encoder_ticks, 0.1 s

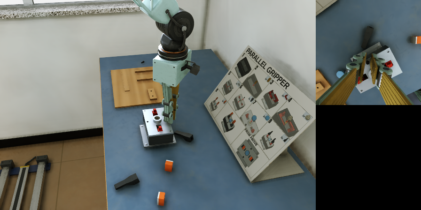R joints -15 42 94 0 44 54, 826 215 95, 0 0 -100, -62 -78 0, 13. Torso joints 22. Camera 628 -513 710, 16 78 -60, 98 -20 1
1875,2526,3122,2046,2545,2660,13,22

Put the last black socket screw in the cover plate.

1875,2523,3121,2046,2548,2660,13,22
